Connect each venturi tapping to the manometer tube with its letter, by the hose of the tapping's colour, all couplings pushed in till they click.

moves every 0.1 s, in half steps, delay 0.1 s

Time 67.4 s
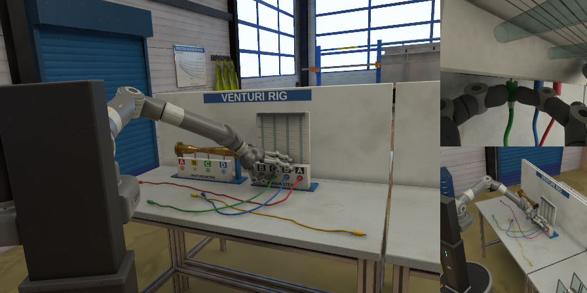C512 R549605595570571511570436468007t500482658i530595676m500512661r470594676e413517565

hold
hold
R501498506
Rt500514491m500479487
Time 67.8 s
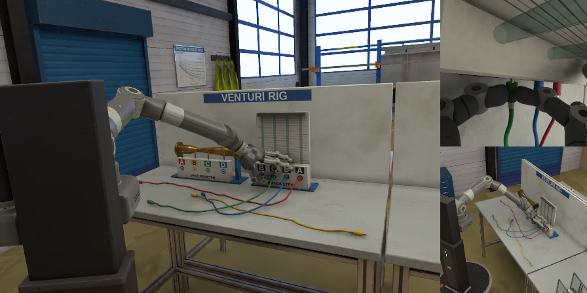C512 R549605595570571512570436468007t500482658i530595676m500512661r470594676e413516565

R501500503t500505497m500492496
Rt500499500m500501500
R500500500t500498500m500502500
Rt500496500m500504500
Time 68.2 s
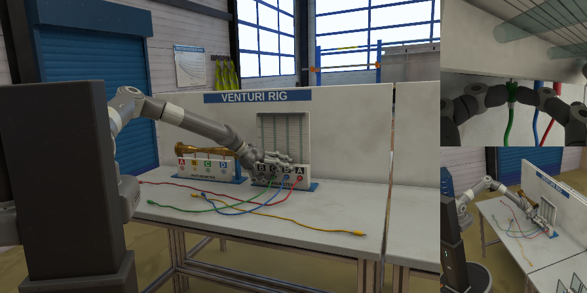C512 R549605595569571512570436468007t500481658i530595676m500512661r470594676e413516565

Rt500495500m500505500
Rt500493500i500512493m500509500r500515492
Rt500497500i500516491r500520489
Ri500529481m500505499r500522486
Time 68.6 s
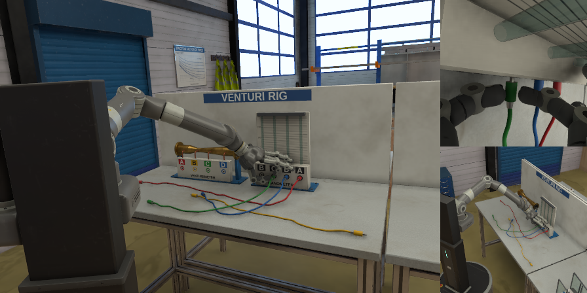C512 R549605594569571512571436469019t500476658i530599674m500518661r470601673e413516565

Rr500517488
Ri500515488r500512491
R499500497503500499500i500505496r500508494
R498502496504500498500i500501499
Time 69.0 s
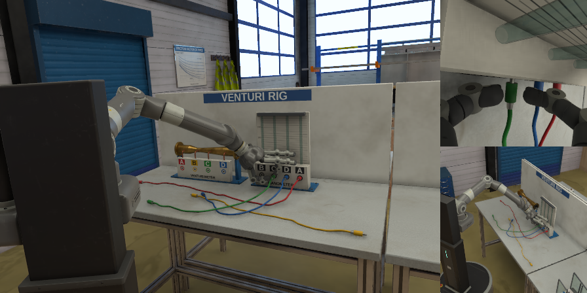C512 R549605595569571512571436469023t500476658i530624657m500522660r470622659e414515565

R498504496508502496500r500501499
R497506493511502495500e507478493
R498512482509504497500e477530509
R498506489511504495500r500502498e447586522
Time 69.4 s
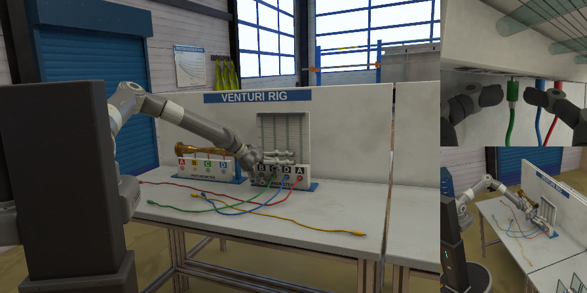C512 R548606593571568515568436464023t500476658i530624657m500522660r470623659e412515565

R496500502513500492500e450580517
R496498502510500492500t500505500m500496500r500502498
R501500496508500496500m500495500
R499502497505500496500
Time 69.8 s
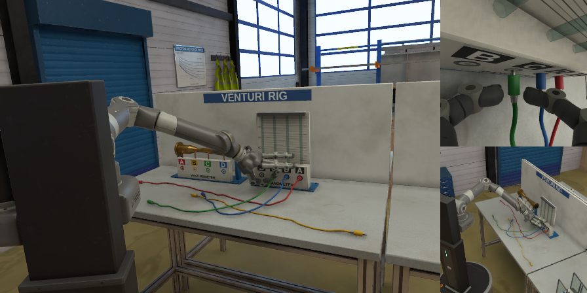C512 R548607592575564519565436459020t500477658i530624657m500520660r470622659e405527567

Rt500504500m500495500
Rt500503500m500495500
Rt500503499m500495500
Rt500499499m500499499
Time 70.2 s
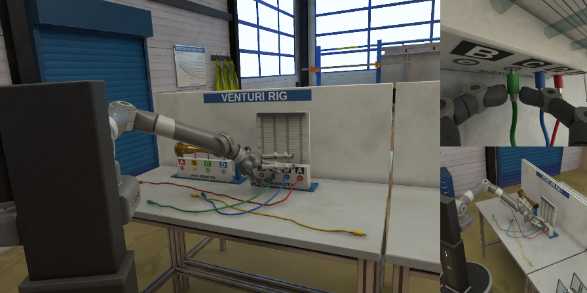C512 R548607592575562520564436458011t500481659i530624657m500515660r470622660e404529567

Rt500506496i500497503m500490494r500501499
Rt500512492i500493506m500480487r500497502
Rt500517489m500474482r500494505
R500500500t500516490i500492506m500476484r500492506
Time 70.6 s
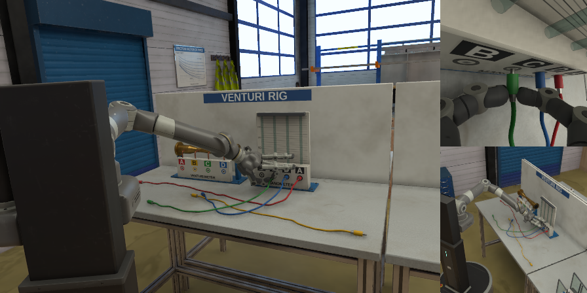C512 R548607592575562520564436458008t500482657i530621661m500513659r470618663e404529567

Rt500517490i500492506m500474484r500494504
Ri500492506r500495503
R500500500499500502500i500492505m500474483r500499501
R500500500492500504500i500492505r500502499
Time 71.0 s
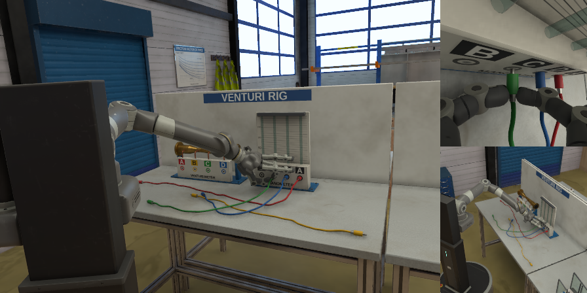C512 R548607592575562520564436458007t500482658i530612667m500513660r470605672e404528567

R501498503487500508500t500517489i500492505e529448493
R502494504487500508500i500492505
R504496505492500504500i500493504
R504498508
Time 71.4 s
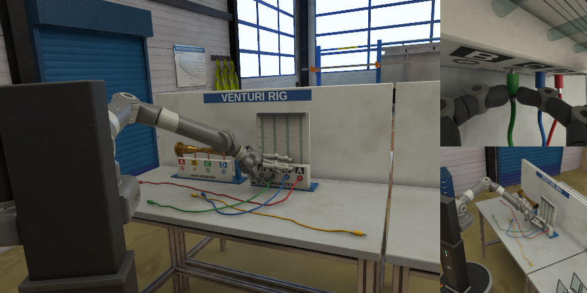C512 R548606592572567515567436463007t500483658i530602673m500513660r470608670e409520566

R505500511
R507500512i500498501
R505498513
R507498514
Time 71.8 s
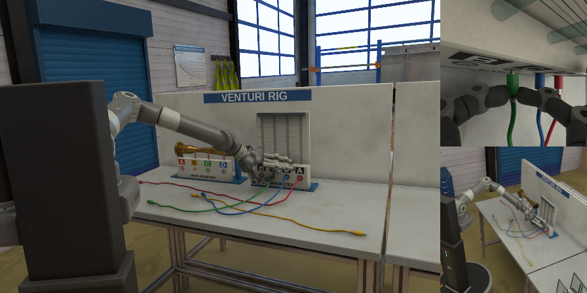C512 R548607592572568514567436463007t500483658i530599675m500513659r470608670e409521566

R508498517
R509498518
R510498521
R509498523
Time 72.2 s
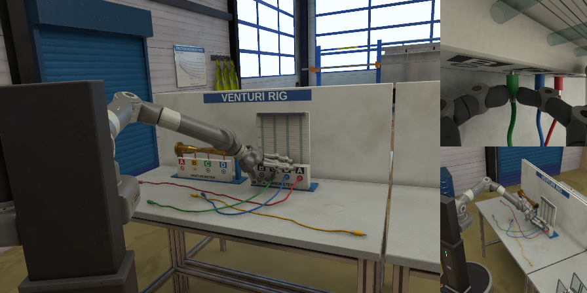C512 R549607593572568514568436463007t500483658i530598675m500513659r470608670e410521566

R510498524
R511498527
R511496529
R513496531
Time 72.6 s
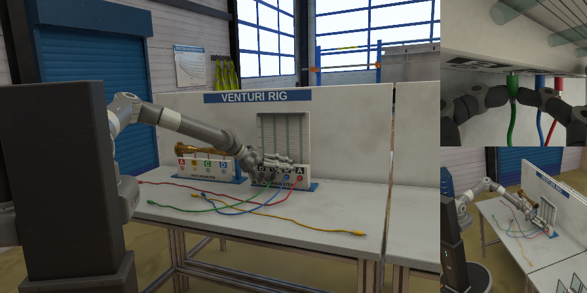C512 R549607593572568514567436463007t500483657i530598675m500513659r470608670e410521566

hold
R512498522
hold
hold
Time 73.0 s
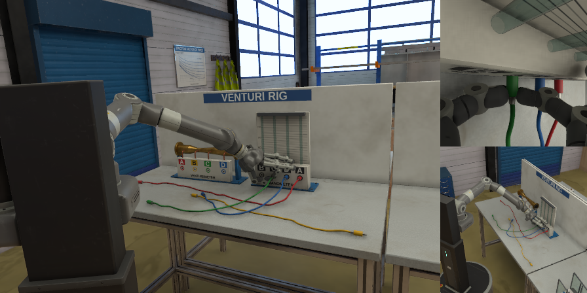C512 R549607594572568514567436463008t500482657i530598675m500513659r470608670e410522566

R505498511
R499498502500498500500
R498500496
R498500496t500513493i500499500m500480488
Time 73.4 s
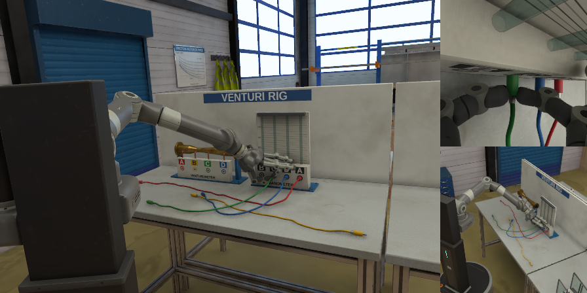C512 R549606594572568515568436463007t500483657i530598675m500513659r470608670e410520566

R498500499t500504497m500492496
R500500500t500499500i500501500m500500499
Rt500497500i500501500m500502500
Rt500496500m500503500
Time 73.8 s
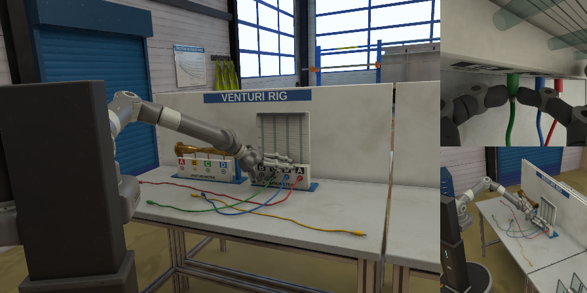C512 R548606593572568515568436463010t500481658i530599675m500514659r470608670e410520566

Rt500495500m500504500
Rt500491501i500512492m500510500r500508494
Rt500495500i500515491r500507495
Ri500516490m500506501r500507494
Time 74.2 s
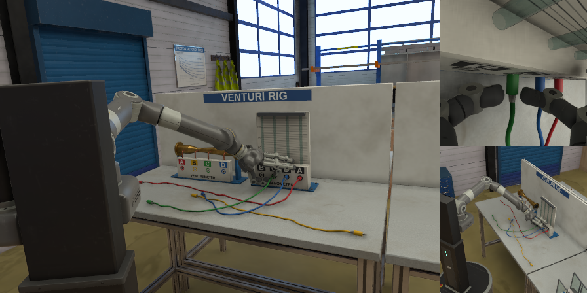C512 R549606593572568515568436463024t500474658i530606670m500522659r470613667e410520566

R499498502i500516489r500508493
R491492499i500512491r500505496
R483482496i500509492
R481470485503506499500
